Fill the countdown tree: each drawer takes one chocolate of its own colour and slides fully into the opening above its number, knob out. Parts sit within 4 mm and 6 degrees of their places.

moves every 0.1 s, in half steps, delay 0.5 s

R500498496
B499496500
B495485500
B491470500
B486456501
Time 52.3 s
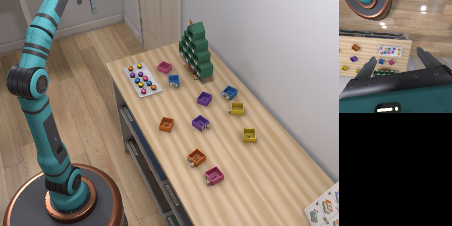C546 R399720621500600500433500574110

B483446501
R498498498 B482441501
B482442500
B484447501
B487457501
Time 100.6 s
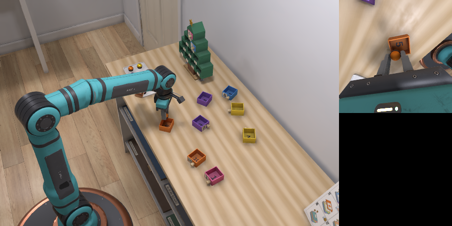C546 R484820548499600501471501404029

R498546498
R498544500
R498534500
R498524500
R498514500
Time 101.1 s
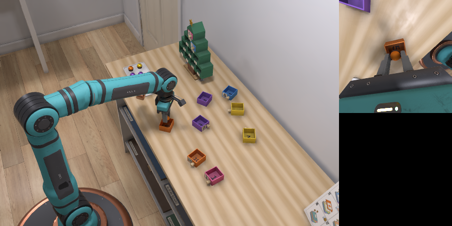C546 R484822546500600500470500405029

R498508500500500500503
hold
hold
hold
hold
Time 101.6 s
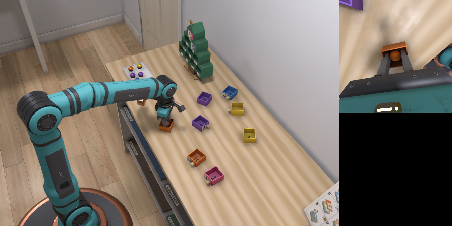C546 R484831547500600500469500405029

hold
R498480498
R498464498
R500450500500508498500
R502452504498520496497
R503460512495548489500
R504472517492574485500
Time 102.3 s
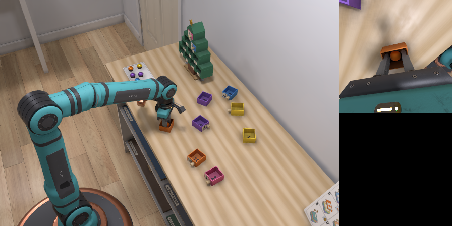C546 R484831547500600500469500405032

R503482523486596482500
R503490525482604482500
R503496525480610485500
R501498524477612487500
R497500524475614491500
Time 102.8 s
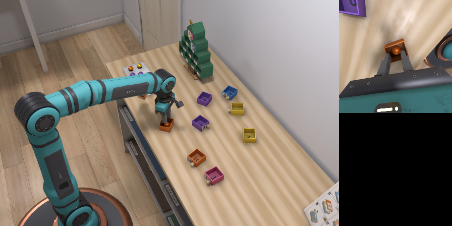C546 R485822548505600496446500416029

R495502526474610497500
R495504528478588499500
R497504528486560500500
R498502520492532501500
hold
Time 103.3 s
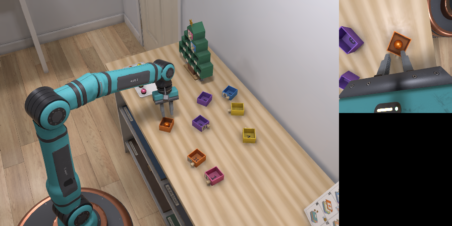C546 R485821554503597475401499485029

hold
hold
R497514494
R497534492502500500500
R495546489
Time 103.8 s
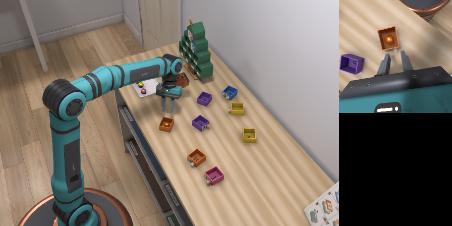C546 R485822559489593465405500530029

R497544490
R497532492
R497522494
hold
R498504498
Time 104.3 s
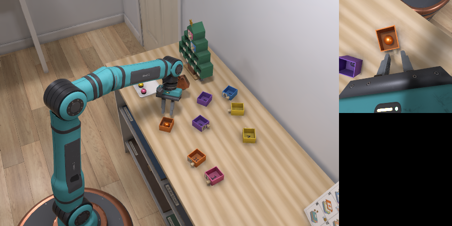C546 R485827558489593466405500530029

hold
R500500500500500498471
hold
hold
R498496498
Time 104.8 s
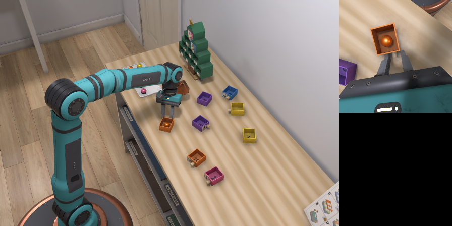C546 R484832557489593466405500530029

hold
hold
R500490500
R502482504500496502500
R504476517501484506500
R505476527501472508500
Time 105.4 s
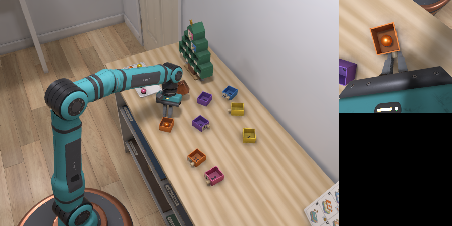C546 R484832557490593466405500530012

R508480535501458512500
R510482537498450514500
R512484538497446512500
R512484538497444510500
R512484538497444506500
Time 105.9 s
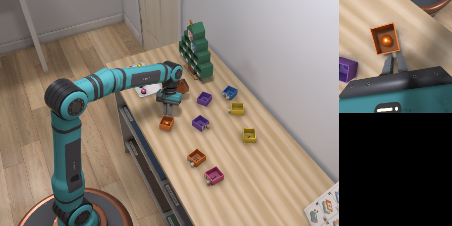C546 R485830559490593466403498525012

R514486538498444502500
R514486538498446500500
R514486538498446498500
R515486540498446498500
R515486540498444498500
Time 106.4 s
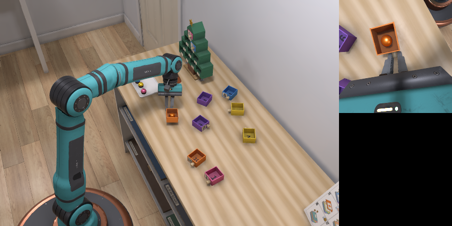C546 R487826568496592461402490485012

R515486540498444498500
R513486542498444498500
R515486542498446496500
R515486542498446496500
R515486542498446498500
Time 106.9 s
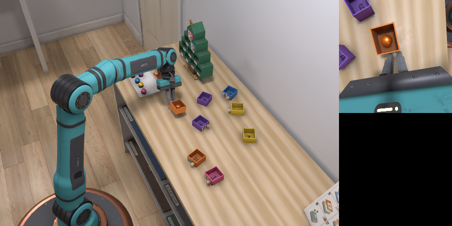C546 R491824577513591461417489446012

R513486542500444498500
R515486544500444498500
R515486544500446496500
R515486544500446496500
R515488544500446496500
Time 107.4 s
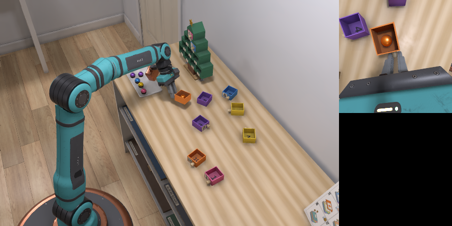C546 R494821587530590469447489416012

R515488544502446498500
R515488544504446498500
R517488544510448499500
R515488542516452500500
R517488540516462500500
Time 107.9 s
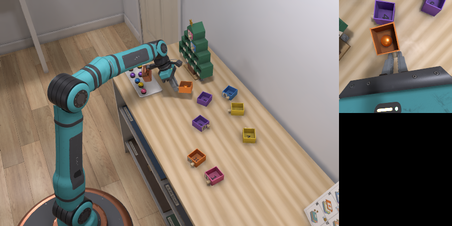C546 R498818597542589485488489401012

R522490537514472502500
R525492529
R524496519
R515496510502498500500
hold
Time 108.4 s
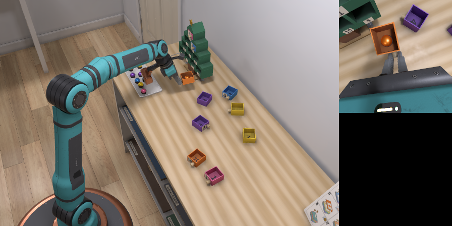C546 R501817608544589508528495404012

hold
hold
hold
R508498501
R515500506502502500500
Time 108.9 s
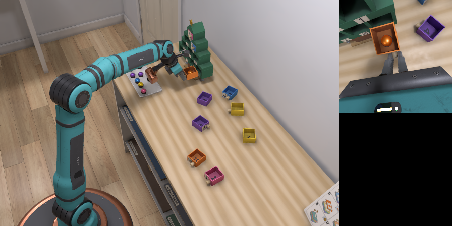C546 R506816613542589517537500407012

R517500506
R513500506
R505500505
R503502506
R503500504500498500500
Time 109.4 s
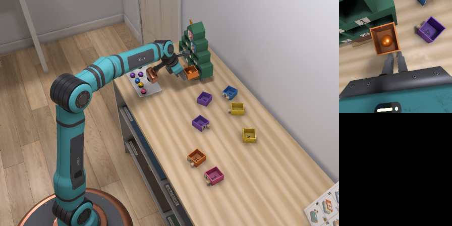C546 R507816614542589517537500407012

R510496503500496500500
R520488500500490498500
R528484501502488496500
R530486504503490492500
R527490507505494489500
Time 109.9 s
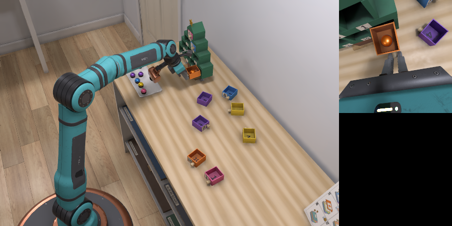C546 R509817615542589517536501407012

R525494509506498487500
R525494509506500487500
R525496509505500489500
R525498511505500489500
R523498511507500489500
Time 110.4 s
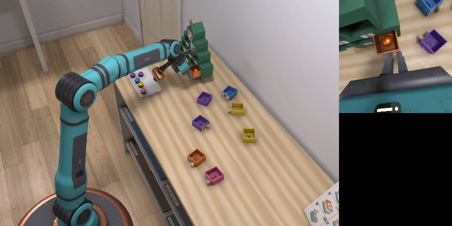C546 R515815616544587521542500409012

R521498509505500489500
R519496506
R517496506502500496500
R512498503
R506498501
